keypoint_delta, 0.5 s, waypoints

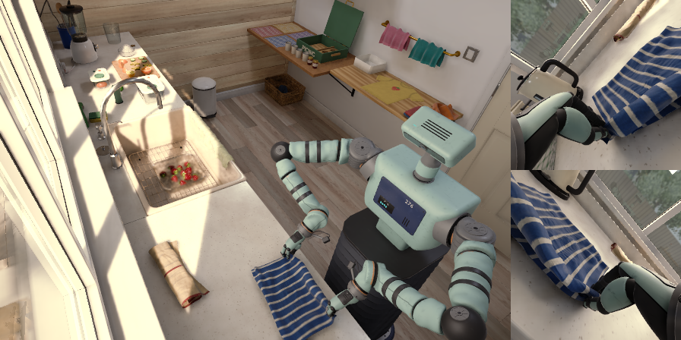R 193 1131 754, -12 99 -7, -85 -14 -51, 1, tips 13 29 105, 17 42 105, 4 43 106. L 314 1085 510, -7 100 -5, 86 9 50, 0, tips 13 -30 105, 17 -41 105, 7 -41 106. Base. Camera 2063, 4 67 74, 100 -6 0

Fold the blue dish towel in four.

R500500500496500498504501502t502524490i499485493m500492496 L474531479512500506511503508t502477490i500514493m498509496 B500500500
